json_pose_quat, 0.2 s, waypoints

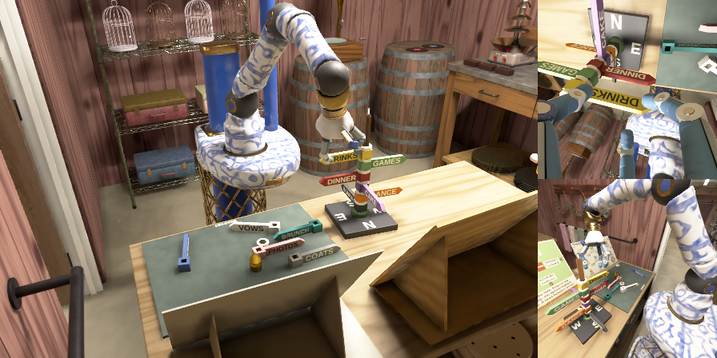R 477 116 266, -36 28 -89, -53 -85 -6, 66, tips 0 -55 147, 25 14 147, -34 19 147. Base. Camera 1335 -412 731, -82 32 -48, 38 92 -4
{"arm": {"position": [0.477, 0.116, 0.266], "rotation": [0.091, -0.936, 0.263, 0.216], "gripper": 0.066, "thumb": [0.000, -0.055, 0.147], "index": [0.025, 0.014, 0.147], "middle": [-0.034, 0.019, 0.147]}, "base": [0.000, 0.000, 0.000]}

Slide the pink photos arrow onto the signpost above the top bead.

{"arm": {"position": [0.482, 0.080, 0.241], "rotation": [0.051, -0.970, 0.105, 0.214], "gripper": 0.064, "index": [0.023, 0.014, 0.147]}}
